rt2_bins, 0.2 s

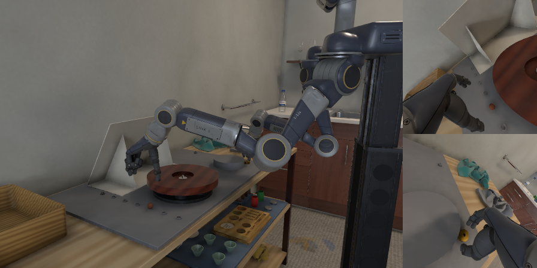R 358 -303 49, 0 0 -100, 36 -93 0, 45, tips 15 17 124, 23 77 125, 6 77 125, -10 40 66, -22 39 59. L 642 299 137, 0 0 -100, -95 32 0, 92, tips 15 7 124, 24 -101 126, 6 -101 125, -10 -40 66, -22 -39 60. Base. Camera 269 1132 455, 22 -96 -20, -97 -22 1

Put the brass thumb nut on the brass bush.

0 129 128 118 128 126 130 150 128 131 128 128 125 128 128 125 128 128 128 128 128 128 128 128 128 128 128 128 128 9 128 128 128 128 128 128 128 128 128 128 128 128 128 128 128 128 128 128
